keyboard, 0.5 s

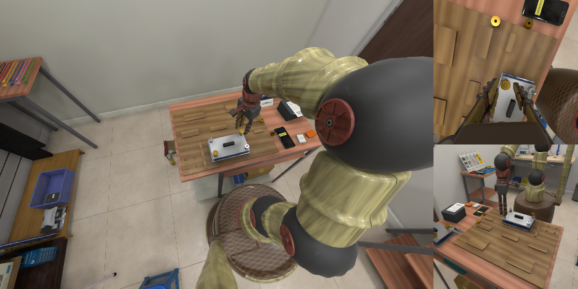R 132 639 437, 0 100 0, 57 0 -82, 37. Camera 755, 0 88 47, 100 0 0

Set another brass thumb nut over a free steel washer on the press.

> d88 f5 w16 k1 q3 j7 z9
